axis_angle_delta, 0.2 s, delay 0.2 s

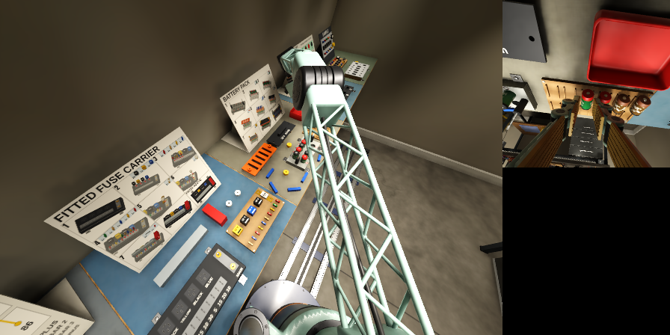R 928 419 904, 0 -64 -77, 100 0 0, 29. Base. Camera 41 252 1513, 50 34 -80, 57 -82 0

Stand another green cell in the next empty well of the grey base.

position: 0.0 0.0 -1.1; rotation: 0.86 -0.15 0.49 0.1
base: 0.0 0.0 0.0
